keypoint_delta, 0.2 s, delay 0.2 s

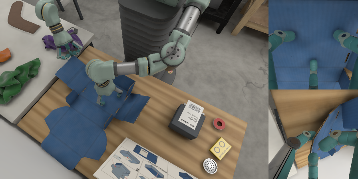R -334 658 494, 25 86 -44, 43 -51 -75, 10, tips 0 -1 147, 16 10 108, -16 9 108. L -142 715 303, 0 100 0, 100 0 -4, 79, tips 0 50 146, 40 -23 145, -41 -22 145. Base. Camera 731, -1 90 43, 100 1 0

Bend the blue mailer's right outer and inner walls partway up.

R558447467508492486510482482t500501500i500500500m500500500 L502518501505501501496501501t500498501i501499502m498498501 B500500500
